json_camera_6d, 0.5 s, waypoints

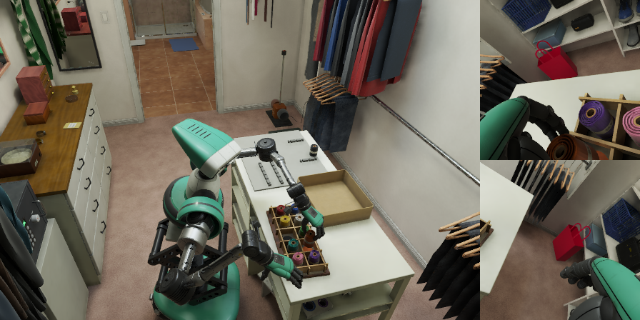R 136 398 1151, 0 80 60, 100 1 -1, 96, tips 15 -12 123, 21 106 124, 4 106 125, -13 107 122, -28 104 102. L 312 329 1504, 0 80 60, -81 -36 47, 34, tips 15 -21 124, 24 -70 125, 7 -70 125, -9 -41 65, -21 -39 58. Base. Camera 1293, 0 -80 -60
{"right": {"position": [0.136, 0.398, 1.151], "rotation": [0.020, -0.600, 0.800, 1.000, 0.014, -0.014], "gripper": 0.096, "thumb": [0.015, -0.012, 0.123], "index": [0.021, 0.106, 0.124], "middle": [0.004, 0.106, 0.125], "ring": [-0.013, 0.107, 0.122], "little": [-0.028, 0.104, 0.102]}, "left": {"position": [0.312, 0.329, 1.504], "rotation": [-0.588, 0.487, -0.646, -0.809, -0.355, 0.469], "gripper": 0.034, "thumb": [0.015, -0.021, 0.124], "index": [0.024, -0.070, 0.125], "middle": [0.007, -0.070, 0.125], "ring": [-0.009, -0.041, 0.065], "little": [-0.021, -0.039, 0.058]}, "base": [0.000, 0.000, 0.000]}

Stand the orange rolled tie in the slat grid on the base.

{"right": {"position": [0.136, 0.398, 1.151], "rotation": [0.020, -0.600, 0.800, 1.000, 0.014, -0.015], "gripper": 0.096, "thumb": [0.015, -0.012, 0.123], "index": [0.021, 0.106, 0.124], "middle": [0.004, 0.106, 0.125], "ring": [-0.013, 0.107, 0.122], "little": [-0.028, 0.104, 0.102]}, "left": {"position": [0.312, 0.339, 1.512], "rotation": [-0.588, 0.492, -0.642, -0.808, -0.341, 0.480], "gripper": 0.032, "thumb": [0.015, -0.022, 0.124], "index": [0.024, -0.070, 0.125], "middle": [0.007, -0.069, 0.125], "ring": [-0.010, -0.041, 0.064], "little": [-0.021, -0.039, 0.058]}, "base": [0.000, 0.000, 0.000]}
